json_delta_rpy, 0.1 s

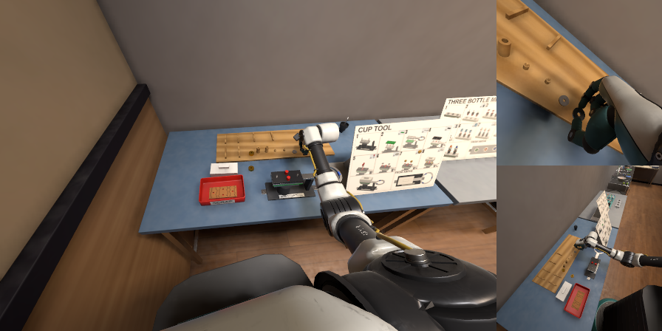R 583 -442 52, 0 0 -100, 98 -17 0, 9, tips 18 30 107, 18 63 108, 6 45 63, -10 42 57, -22 42 51. Base. Head -15 50. Camera 67 -25 663, 62 -16 -77, -26 -97 0

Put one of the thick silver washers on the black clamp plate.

{"arm": {"position": {"x": -16.0, "y": 10.9, "z": 9.1}, "grip": 0.00}}
